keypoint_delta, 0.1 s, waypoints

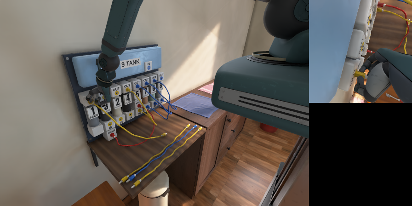R -298 290 582, -86 51 -8, 45 81 36, 1, tips 14 36 106, 18 59 108, 7 45 63. Camera 550, -1 45 89, 100 2 0

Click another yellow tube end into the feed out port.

R493498506501501500496494497t507527480i507472476m500500501
